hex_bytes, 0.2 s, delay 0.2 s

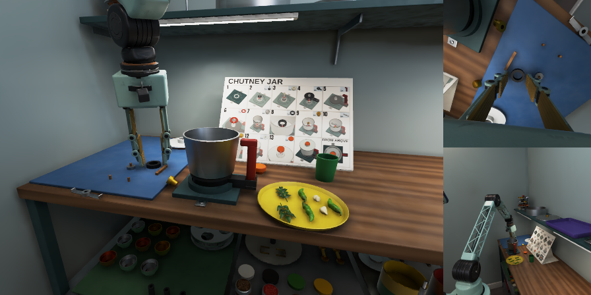R -202 227 616, -1 98 18, -99 2 -17, 54. Camera 266, 0 30 95, 100 -1 0

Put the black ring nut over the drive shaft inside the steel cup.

8057FE80C7D38AC7A1B20
